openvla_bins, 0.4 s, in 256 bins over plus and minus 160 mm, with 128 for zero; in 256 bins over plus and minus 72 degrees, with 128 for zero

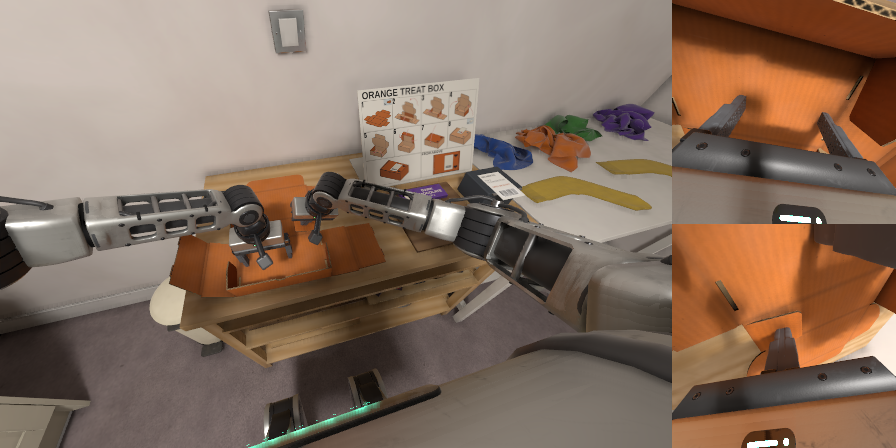R -91 -9 649, -38 29 88, -91 2 -40, 0. L -176 87 583, -2 57 82, -97 17 -14, 100. Base. Head -15 50. Camera 517, 0 -64 -76

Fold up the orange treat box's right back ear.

123 128 127 128 128 128 79 128 128 128 128 128 128 232 128 128 128 128 128
